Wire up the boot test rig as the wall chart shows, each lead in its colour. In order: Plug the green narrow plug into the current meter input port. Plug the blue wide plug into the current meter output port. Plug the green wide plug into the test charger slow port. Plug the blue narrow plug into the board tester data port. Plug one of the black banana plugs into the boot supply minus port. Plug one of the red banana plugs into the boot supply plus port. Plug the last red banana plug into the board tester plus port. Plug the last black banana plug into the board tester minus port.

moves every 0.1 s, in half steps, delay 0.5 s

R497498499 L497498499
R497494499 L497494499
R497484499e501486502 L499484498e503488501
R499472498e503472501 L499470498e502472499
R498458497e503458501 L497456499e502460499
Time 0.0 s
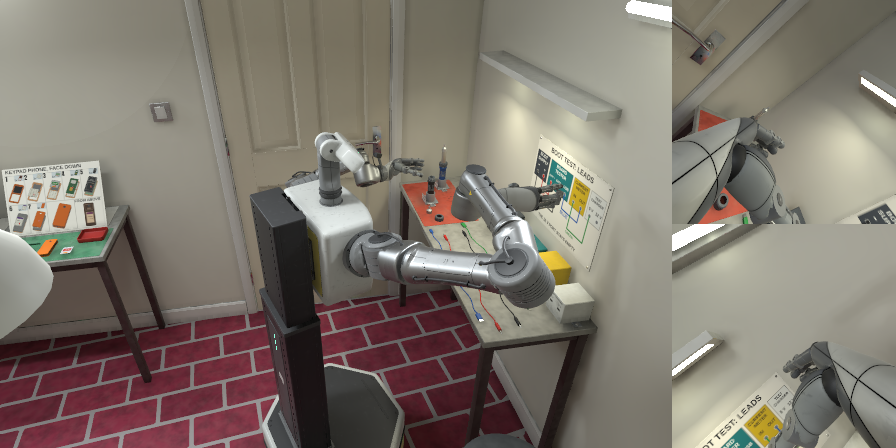C532 R628659541561519577579488440104t509490633i525612635m507613635r489613631e581650433 L569701666598507482483490402104t509510633i525388635m506387635r489387631e447729689

R496448498e501454502 L497448499e504452502
R497444499e501454502 L497444499e506450503
R497448499e501456502 L499450498e504454502
R499452498e501456502 L499452498e503456501
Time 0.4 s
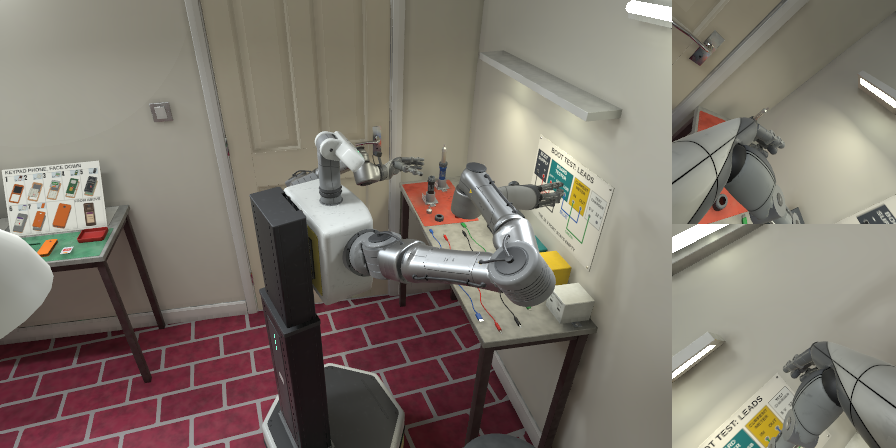C532 R628657541561520577579488440104t509490633i525612635m507613635r489613631e581649434 L569699666598507482483490402104t509510633i525388635m506387635r489387631e447728689

R499454498e503458501 L499454498e502456499
R497452499e503456501 L497452499e502456499
R497454499e501456502 L497456499e500458500
R497458499e501458502 L497458499e500460500
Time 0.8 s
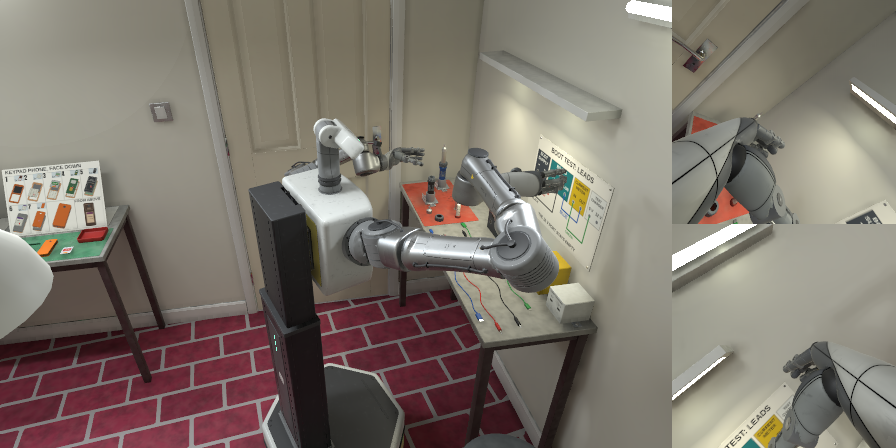C532 R628647541561520577579488440104t509490633i525612635m507613635r489613631e581640433 L569688666598507482483490402104t509510633i525388635m506387635r489387631e447718690

R497460499e503460501 L497460499e502460499
R498458497e503460501 L499458498e502460499
R498458497e503458501 L499458498e501460497
R496464498e504456502 L497462499e497462495
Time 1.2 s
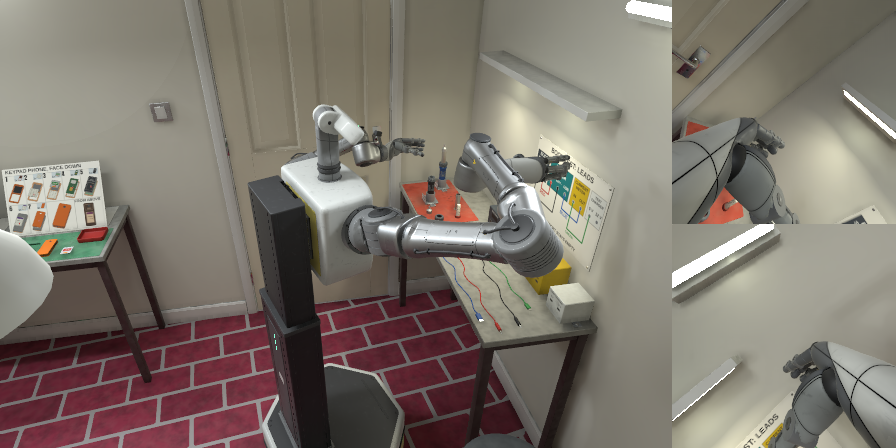C532 R628637541561520577579488440104t509490633i525612635m507613635r489613631e581630433 L569679666598507482483490402104t509510633i525388635m506387635r489387631e448708690

R497476499e505470504 L497476499e495474496
hold
hold
hold
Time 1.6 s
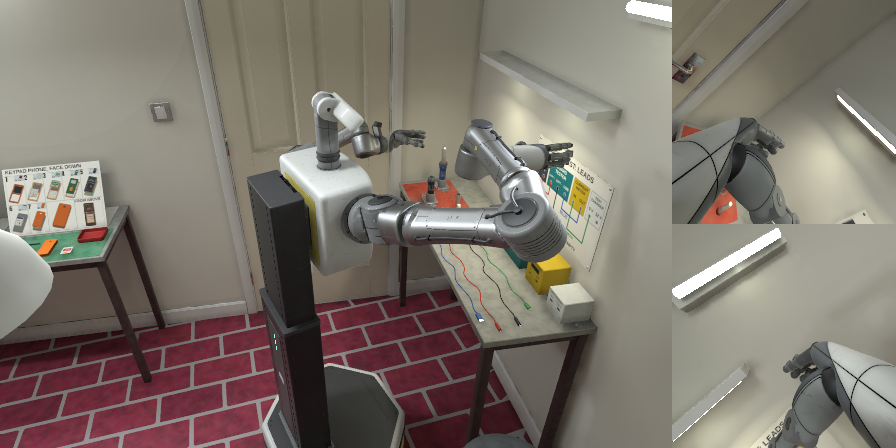C532 R628629541561520577579488440104t509490633i525612635m507613635r489613631e581622433 L569670666598507482483490402104t509510633i525388635m506387635r489387631e448700690

hold
L496496498
B500500499
B500501493
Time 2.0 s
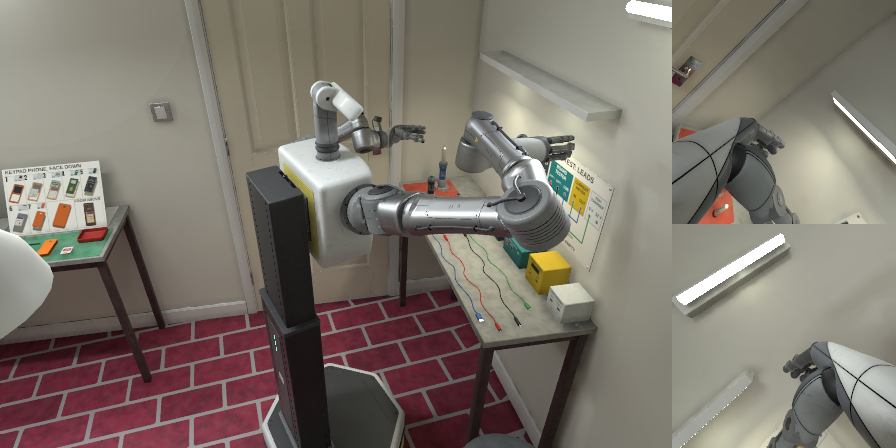C532 R628625541561520577579488440104t509490633i525612635m507613635r489613631e581615433 L569667666598507482482490402104t509510633i525388635m506387635r489387631e447694689

B501502482
B502504470
B503506460
B504507450
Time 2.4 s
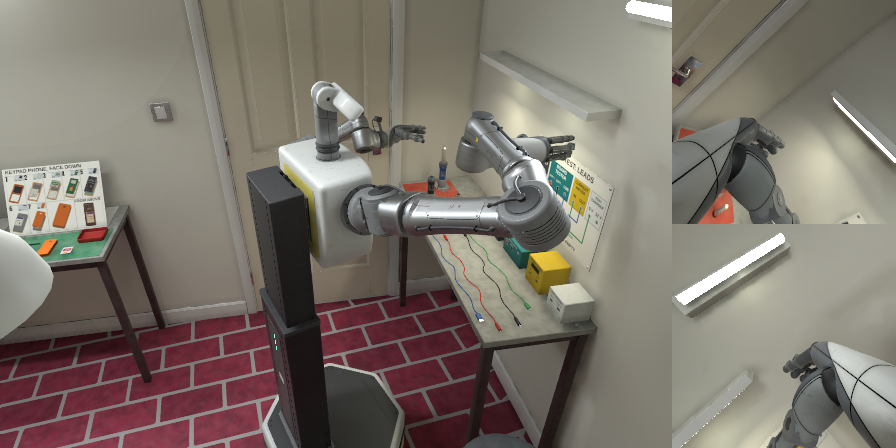C532 R628625541561520577579488440104t509490633i525612635m507613635r489613631e581615433 L569667666598507482483490402104t509510633i525388635m506387635r489387631e447694689

B505508440
B505509433
B505509427
B506510422
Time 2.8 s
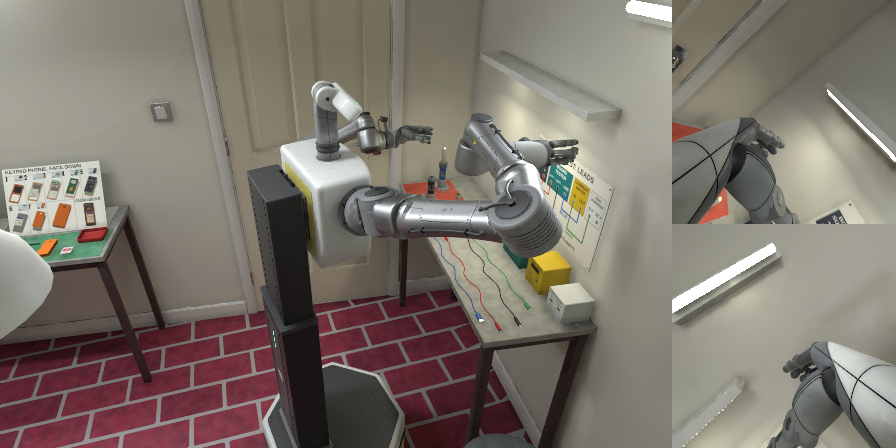C532 R628625533566520573575488435104t509490633i525612635m507613635r489613631e576615429 L577666661597507476476490403104t509510633i525388635m506387635r489387631e454694691

B506510419
B506511418
B506511418
B506510421
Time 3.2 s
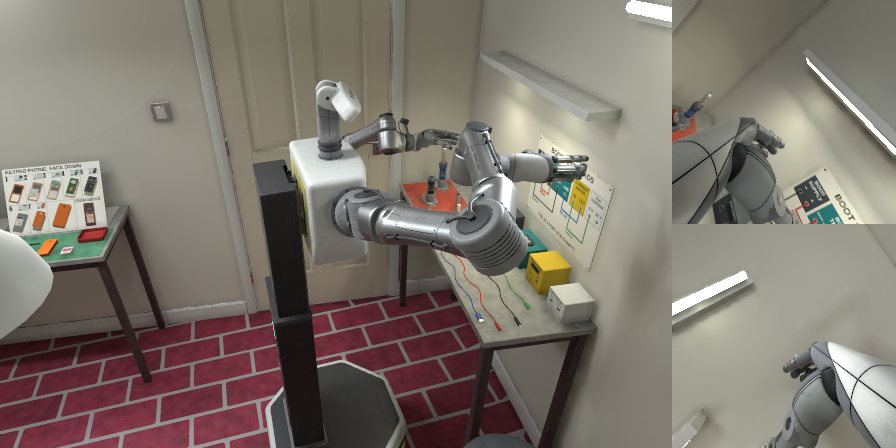C532 R624625509577520560563488423104t509490633i525612635m507613635r489613631e556615418 L597667645591507459460490409104t509510633i525388635m506387635r489387631e479694696

B506509425
B506509431
B505508439
B504507447
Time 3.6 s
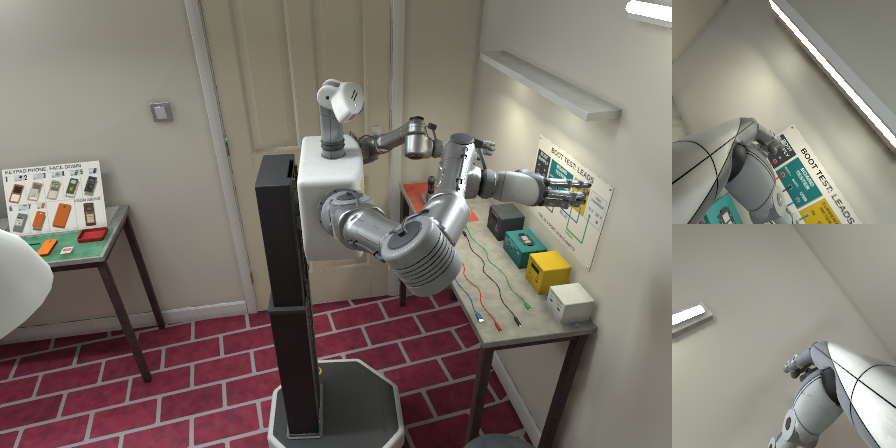C532 R613625480589520540543488411104t509490633i525612635m507613635r489613631e526615407 L618667618579507439440490421104t509510633i525388635m506387635r489387631e515694695

B503506456
B502505467
B501503479
B501501491
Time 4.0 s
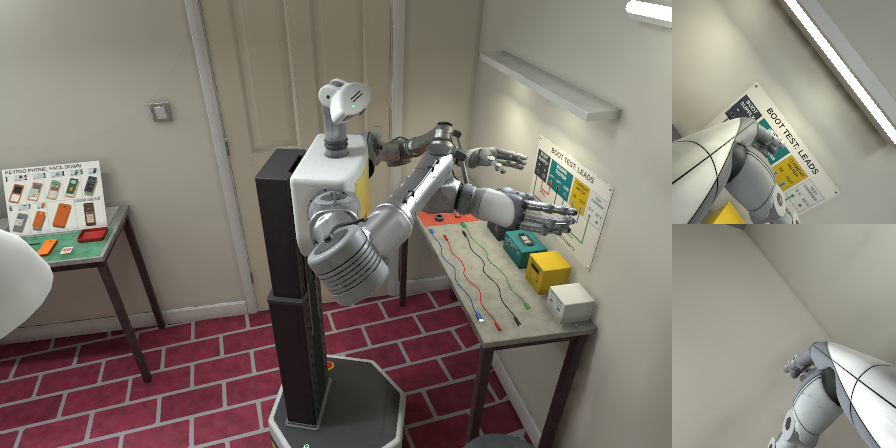C532 R597625456596520521523488403104t509490633i525612635m507613635r489613631e496615403 L631666590564507424424490435104t509510633i525388635m506387635r489387631e548694687

hold
hold
hold
hold
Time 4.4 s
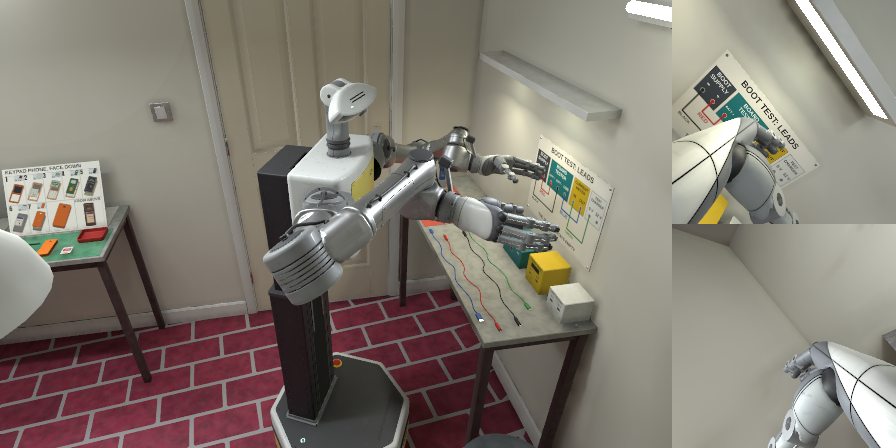C532 R587625445598520509512488401104t509490633i525612635m507613635r489613631e477615405 L636666574555507417417490445104t509510633i525388635m506387635r489387631e567694679

hold
Li499500500m500505500r500501500
Li496500500m499530495r499519501
Li493500500m499557473r499551488
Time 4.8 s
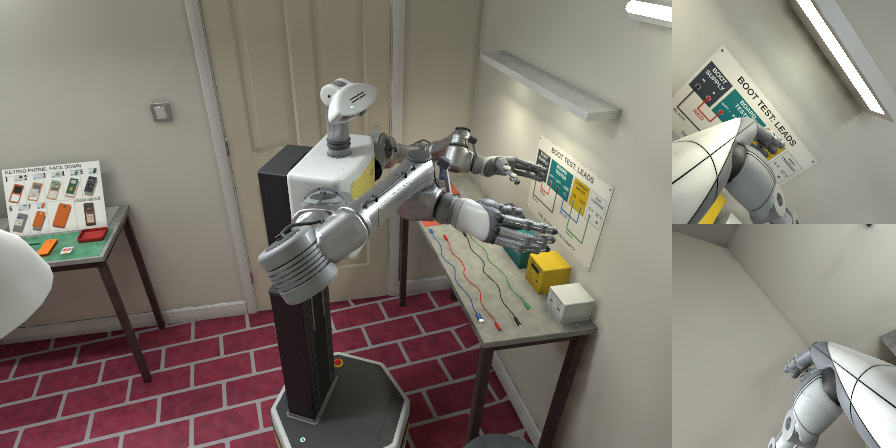C532 R586625444598520508511488401104t509490633i525612635m507613635r489613631e475615405 L636666573554507416417490446104t509510633i525388635m506387635r489387631e570694678

Li493500500m500556454r500567456
Lm501533452r501548446
Lm501511472r502519457
Lm501502490
Lm500501497r501501493
Lr500499495
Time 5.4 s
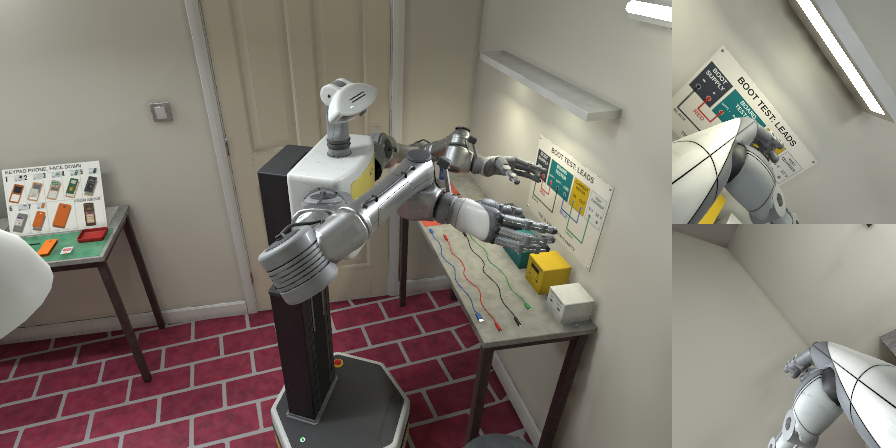C532 R586625444598520508511488401104t509490633i525612635m507613635r489613631e476615405 L636667573554508416417490445090t509510633i521388635m506419629r488409631e570694678

L499506494501502502500t501495501i500508502m500500498
L502518483503504505500t501491501i499512502
L505536468506506510500t502489501i500514501
L510556448512510516500t502490500i500511500
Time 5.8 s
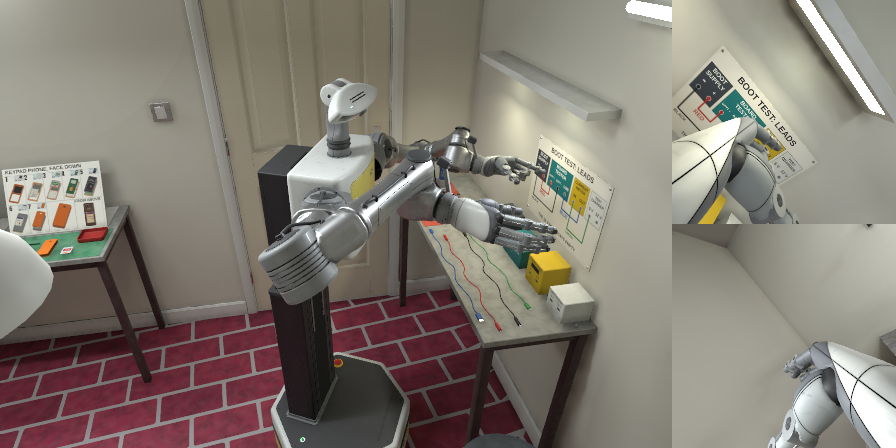C532 R586625444598520509511488401104t509490633i525612635m507613635r489613631e476615405 L636666573554507416417490445073t509510633i517388634m507453583r489457576e569694678

L511574434517512522500t502491499i500509496
L508586424521516525500t502491496i500509493
L501592421523518524500t502490493i499509490
L495594422524518523500t503490490i500509491
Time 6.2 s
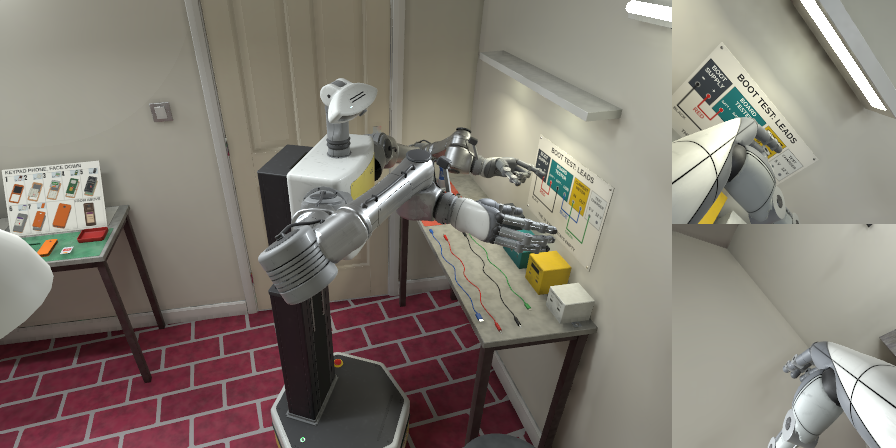C532 R586625444598520508511488401104t509490633i525612635m507613635r489613631e476615405 L637668571553509416416489447065t509505634i517395636m507453580r489456571e570695677

L488598426529518523500t502490492i500509495
L483600429531520522500t502490495i501510498
L481602435534520520500t501492498i501510500
L477606444539520517500t501494499i501506500
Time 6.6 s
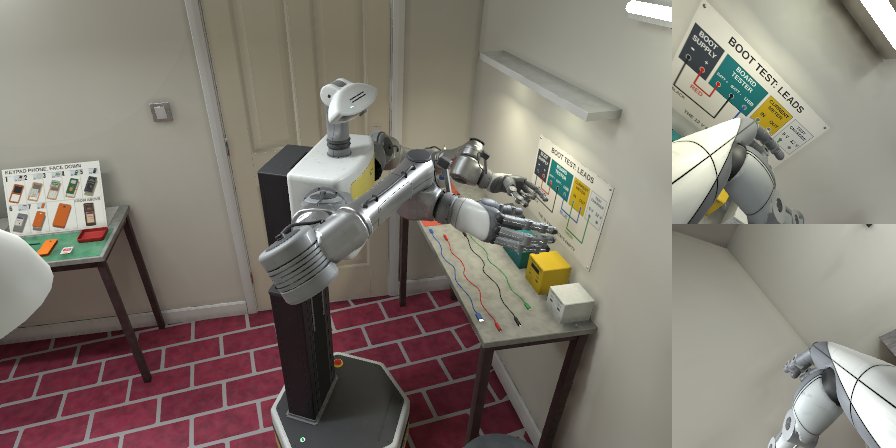C532 R586625444598520508511488401104t509490633i525612635m507613635r489613631e476615405 L639684558543525413414482452045t512493633i516410632m507453580r489456571e579698668

L476608454546520516500i501505500
L476608465549522514500t501496500e531506437
L481602483552520510500
L488594500554518506500t501496500
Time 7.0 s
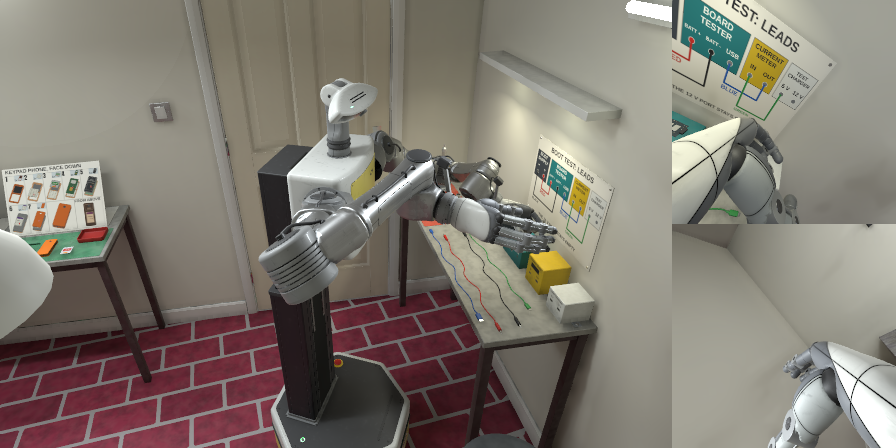C532 R586625444598520508511488401104t509490633i525612635m507613635r489613631e476615405 L636706542526547416412477460026t515480623i517421624m507453580r489456571e587702656

L500582521557518502500t500499499i500502499
L513572539557516500500t500496499i500506498m500500499r500500499
L525564552555512496500t501498500i500501500m500500501r500501500
L535558558552508494500t500497500i500502500m500500499
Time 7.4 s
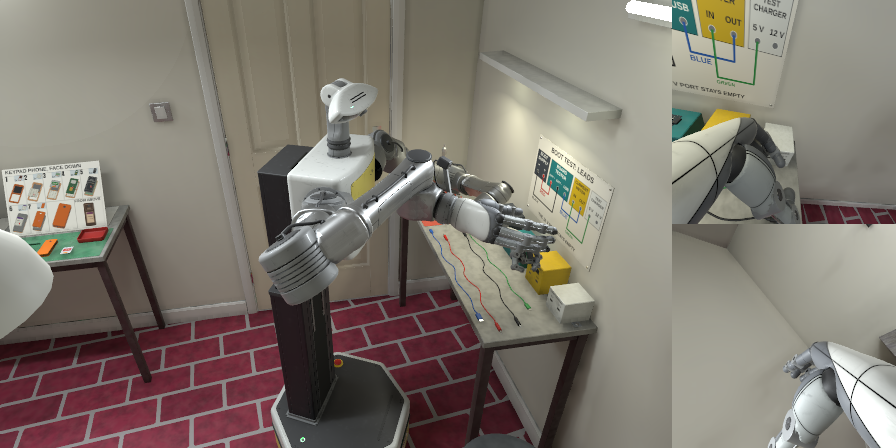C532 R586625444598520508511488401104t509490633i525612635m507613635r489613631e476615405 L631730532508573432409478466016t516474622i518429624m507453580r489456571e594703643

L533548555542506492500t500499501i500497501m500500501r500500501
L526534543531506494500e517478486
L516518528519504496500e516476488
L507506512508500498500e509486492
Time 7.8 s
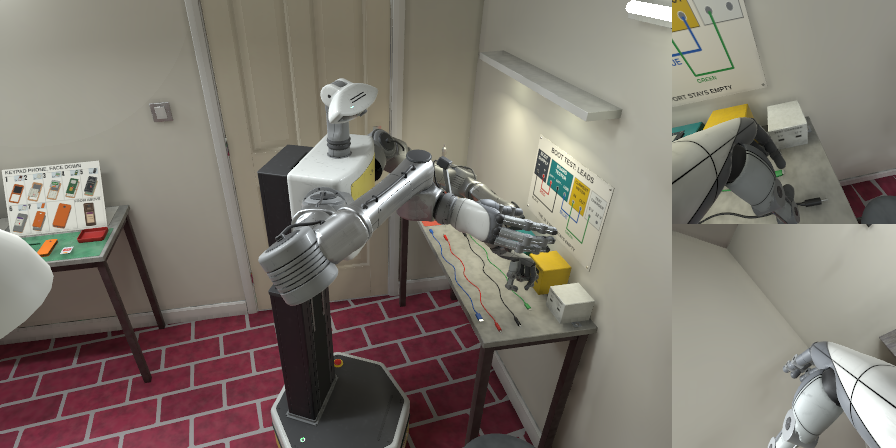C532 R586625444598520508511488401104t509490633i525612635m507613635r489613631e475615405 L631749536500594466405489471012t516470622i518431623m507453580r489456571e599700634

L500500504
hold
hold
hold
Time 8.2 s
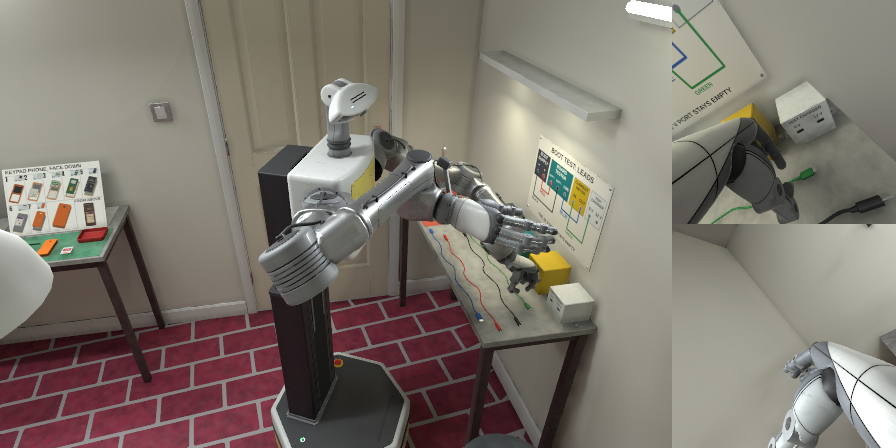C532 R586625444598520508511488401104t509490633i525612635m507613635r489613631e475615405 L638760548503600495403502475010t517468622i518431624m507453580r489457572e603696631

hold
L498496501
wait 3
L501510497
L507524492e505500481
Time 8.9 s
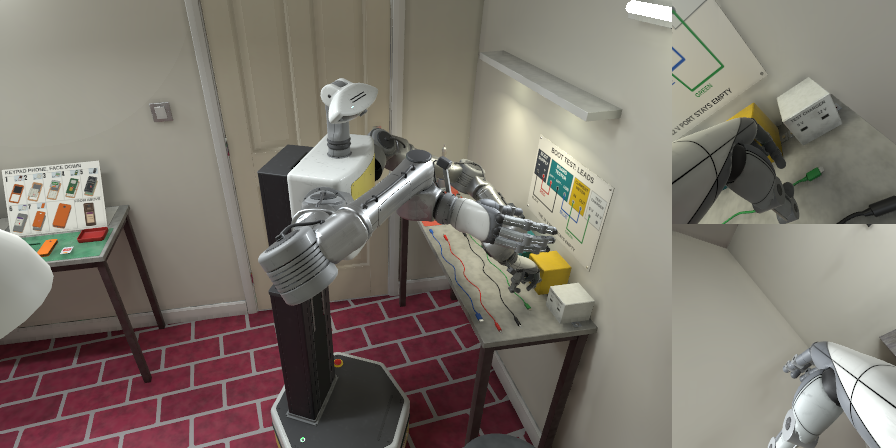C532 R586625444598520509511488401104t509490633i525612635m507613635r489613631e475615405 L639761550504600499403503475010t517468622i518430624m507453580r489456572e604694630

L510536485e511496471
L514542480e506504467
L510540485e500514472
L505532493e502506478
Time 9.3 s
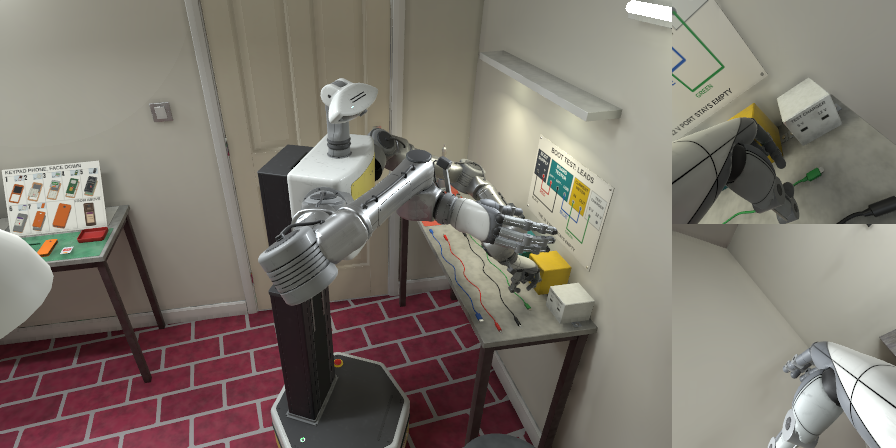C532 R586625444598520509511488401104t509490633i525612635m507613635r489613631e475615405 L639761550504600499403503475010t517468622i518430624m507453580r489456572e604694630

L502524499499500498500e505498484
L501518502e506494485
L499510503
Lt500499500i500501500
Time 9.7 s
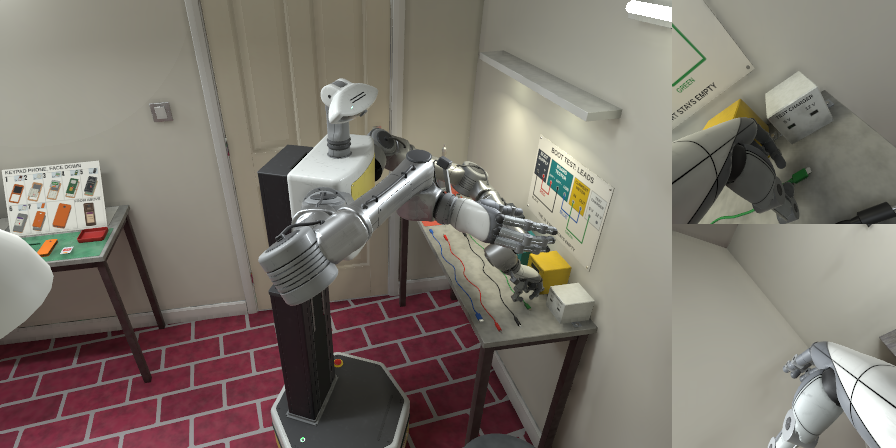C532 R586625444598520508511488401104t509490633i525612635m507613635r489613631e475615405 L642769546503600499403503475010t517468622i518430624m507453580r489456572e605695625

Lt501496501i500504501
hold
Li500504501
Lt501496500i501505500
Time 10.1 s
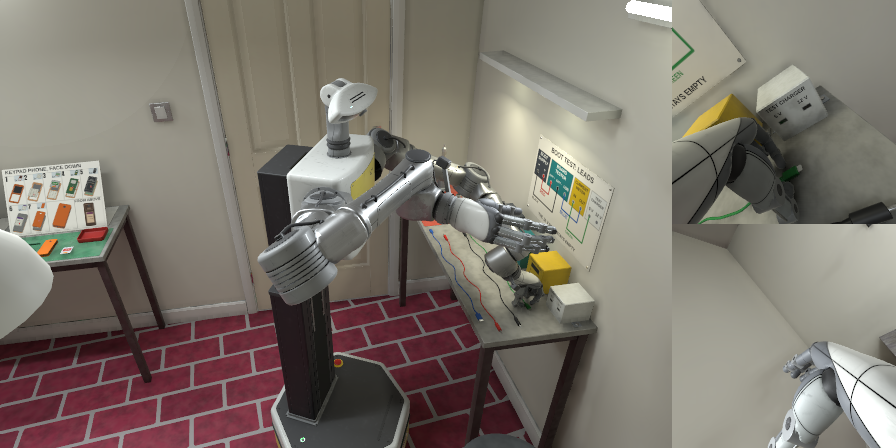C532 R586625444598519508511488401104t509490633i525612635m507613635r489613631e475615405 L642773546504600499403504475010t517468622i518430623m507453580r489456572e606694622

Lt501496500
Lt501495500
Li500505500
Lt501496500
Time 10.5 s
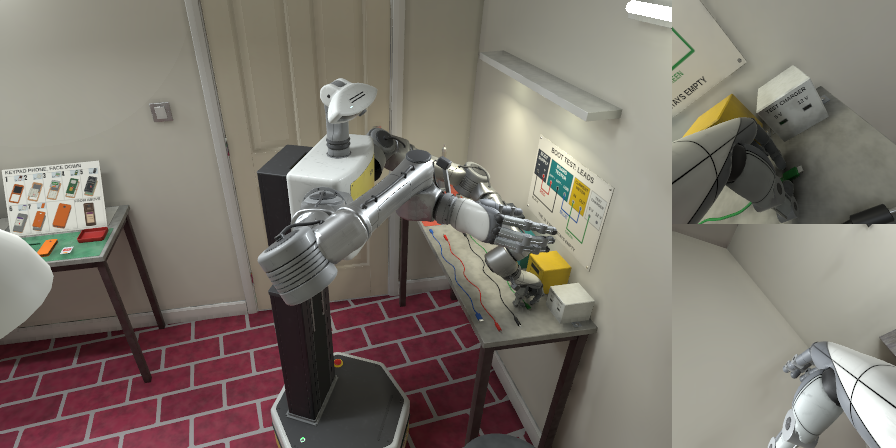C532 R586625444598519509511488401104t509490633i525612635m507613635r489613631e476615405 L642773546505600499403504475007t517466622i518432624m507453580r489456572e606694622

Lt501496500
Lt500499500i500502500r500500499
Lt500497498i501505498m500500497r500500497
hold
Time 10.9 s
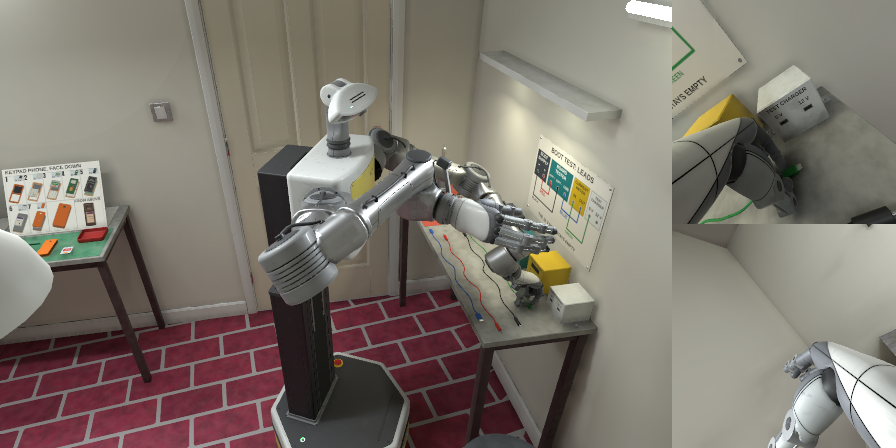C532 R586625444598520509511488401104t509490633i525612635m507613635r489613631e476615405 L643773546505600499403504475002t518462622i519433623m507453580r489456572e606694622

Lt500497499m500500496r500500497
Lt500497500m500500497r500500497
Lt500497500m500500497r500500497
Lt500497500m500500497r500500497
